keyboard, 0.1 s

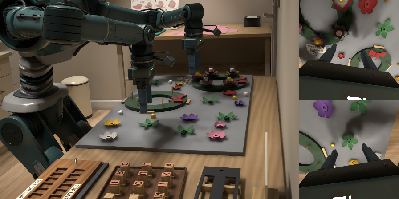R -36 371 1172, 0 100 0, -16 0 -99, 76. L 146 349 1502, -1 100 1, -33 1 -94, 76. Base. Camera 453, -2 29 96, 100 7 0

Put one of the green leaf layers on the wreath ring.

R> f5 s1 L> d6 f6 s22
